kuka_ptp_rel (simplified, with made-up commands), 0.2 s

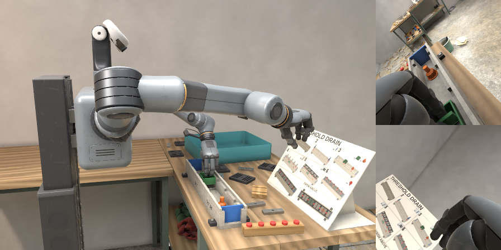R joints 54 116 -54 122 115 -14 -5, 589 -343 328, 45 21 -87, 79 36 50, 19, tips 17 29 124, 25 65 125, 6 64 124, -13 40 67. L joints 66 72 -76 123 106 -44 -39, 456 81 84, 0 -2 -100, 4 100 -2, 1, tips 17 -37 123, 24 -55 125, 6 -55 124, -14 -43 56. Torso joints 654. Base. Camera 56 -1111 565, 25 94 -21, 97 -25 0

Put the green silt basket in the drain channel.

R: PTP_REL {A1 -0.01, A2 -0.02, A3 0.06, A4 0.01, A5 -0.18, A6 -0.04, A7 0.19}
R: GRIP(18.8)
L: PTP_REL {A1 -0.27, A2 -0.34, A3 -0.38, A4 -0.39, A5 -0.29, A6 0.35, A7 -0.29}
L: GRIP(0.0)
